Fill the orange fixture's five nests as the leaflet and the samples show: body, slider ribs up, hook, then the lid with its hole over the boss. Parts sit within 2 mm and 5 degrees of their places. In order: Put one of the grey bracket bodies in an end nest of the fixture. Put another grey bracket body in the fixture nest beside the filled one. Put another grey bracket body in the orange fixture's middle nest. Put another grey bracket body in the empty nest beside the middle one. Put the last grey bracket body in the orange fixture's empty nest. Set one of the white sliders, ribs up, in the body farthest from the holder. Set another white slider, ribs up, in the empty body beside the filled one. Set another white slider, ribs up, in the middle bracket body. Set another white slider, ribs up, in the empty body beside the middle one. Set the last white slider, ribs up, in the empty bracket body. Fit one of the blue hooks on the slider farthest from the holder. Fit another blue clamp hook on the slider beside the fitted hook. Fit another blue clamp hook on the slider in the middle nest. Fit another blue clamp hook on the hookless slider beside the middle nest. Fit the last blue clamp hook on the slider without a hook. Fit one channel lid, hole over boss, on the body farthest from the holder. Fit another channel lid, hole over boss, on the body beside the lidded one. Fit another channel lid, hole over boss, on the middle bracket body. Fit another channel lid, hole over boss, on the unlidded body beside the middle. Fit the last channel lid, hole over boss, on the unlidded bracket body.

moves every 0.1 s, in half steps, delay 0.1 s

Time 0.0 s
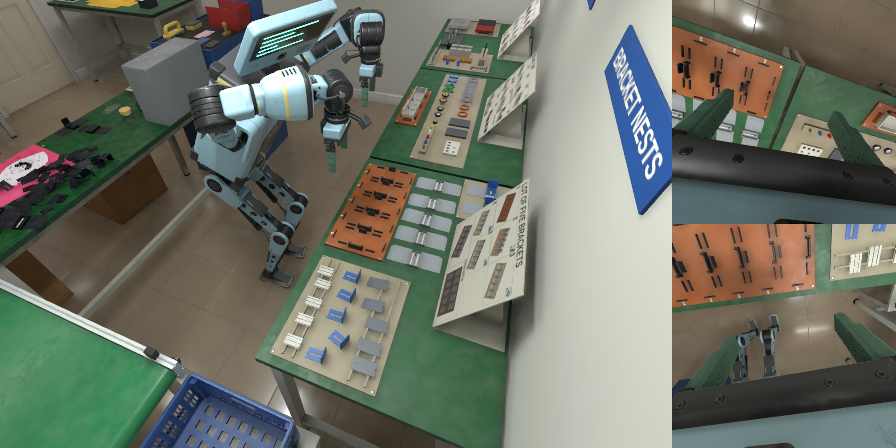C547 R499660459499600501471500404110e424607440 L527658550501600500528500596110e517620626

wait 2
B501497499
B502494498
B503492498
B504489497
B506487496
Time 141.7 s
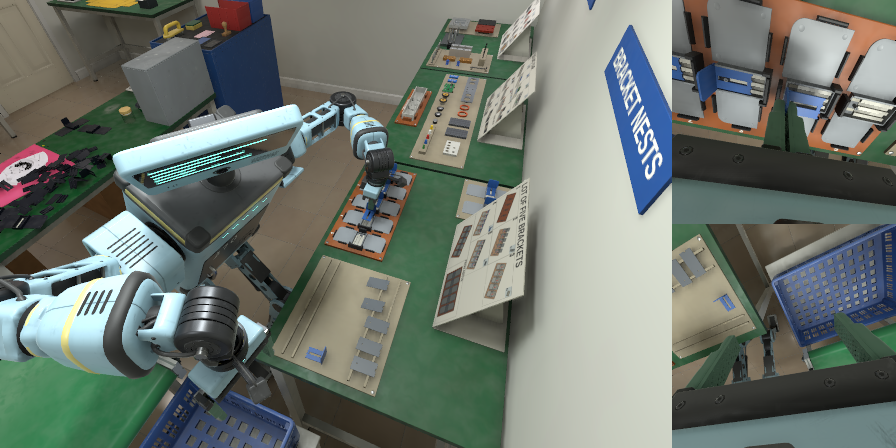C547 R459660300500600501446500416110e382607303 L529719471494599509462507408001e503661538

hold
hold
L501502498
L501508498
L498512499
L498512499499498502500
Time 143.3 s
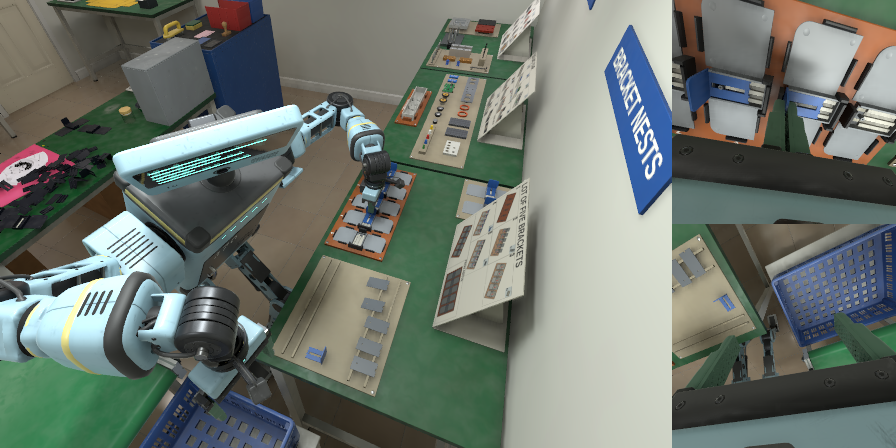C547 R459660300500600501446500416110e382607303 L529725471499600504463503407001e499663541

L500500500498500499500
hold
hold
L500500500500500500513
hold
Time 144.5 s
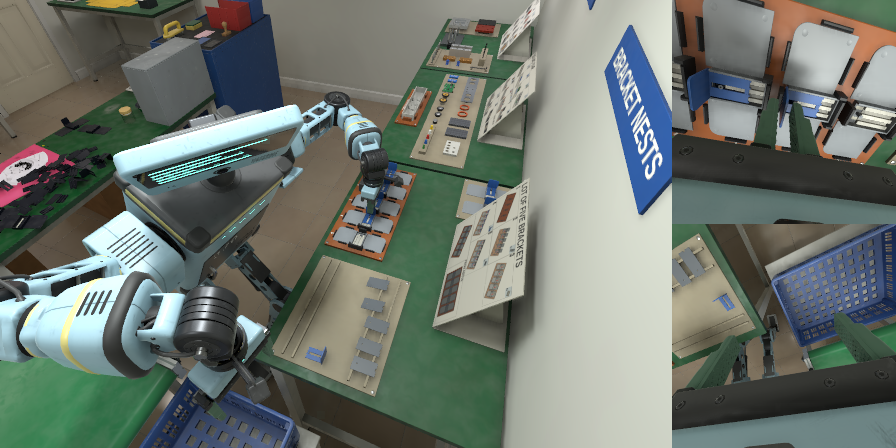C547 R458660300500600501446500416110e381607303 L529723471501600501463501407014e497663542

R484500505498498499500 L489424469500512500514
L481442439502520501500
R497500501 L474470413502528501500
Re500500500 L469494401502534501500e578462424
L467504398499536502500e576460411
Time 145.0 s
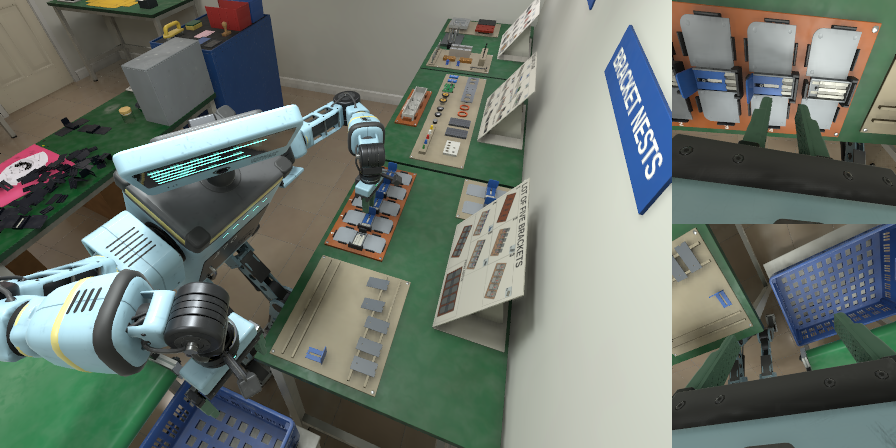C547 R455660301500600500447500415110e378607303 L524709456501600502447502415028e507659534

R500500500 L467508398499534502500e571466402
L467510398499534502500e565472394
L469510399498536499500
L469510399498536499500
L469510399499534502500
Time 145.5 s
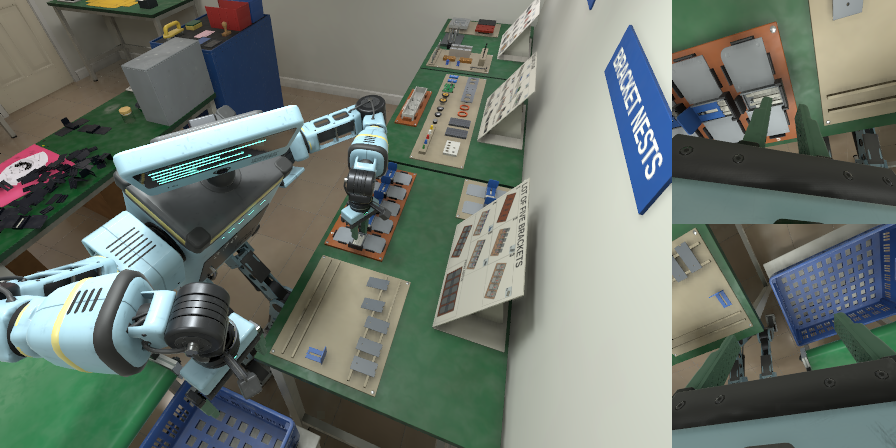C547 R455660301500600500447500415110e378607303 L514712425501600501420502440028e528649500

L470510397499534502500e528492381
L470508397498534499500e518492380
L470508397498534499500e508494384
L470510397497536501500e500502386
L470510397499536502500e492506389
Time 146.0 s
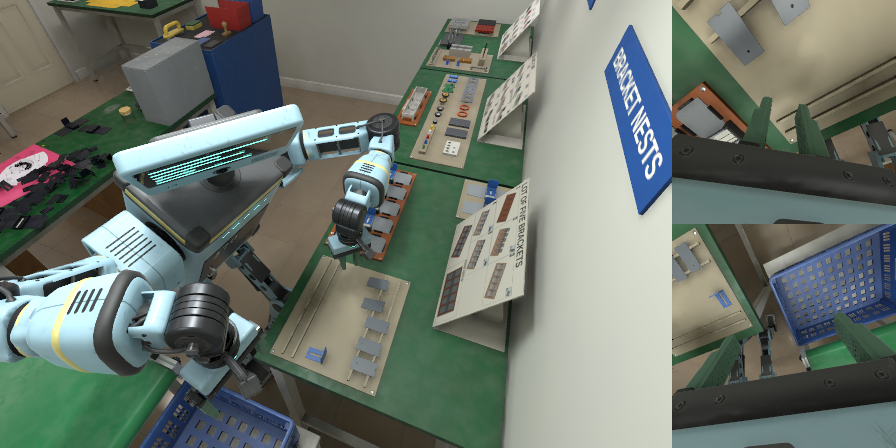C547 R455660301500600500447500415110e378607303 L506714399501600501406501466028e533647474

L470510397498534499500e485506389
L469510394498534499500
L469508394498536499500
L470508397498536499500
L471510395498534499500
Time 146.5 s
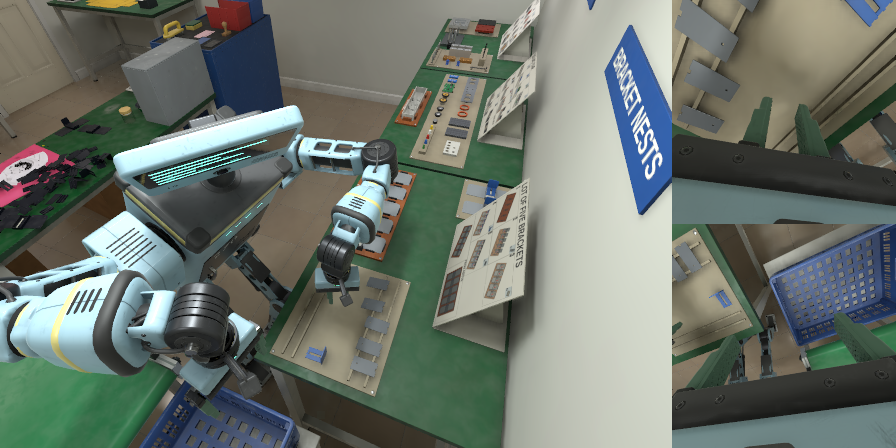C547 R455660301500600500447500415110e378607303 L496717371501600501400501499028e528650444

L471510395497534501500
L471512398497534501500
L473512403498532499500
L480512428498524499500
L490510456498516499500
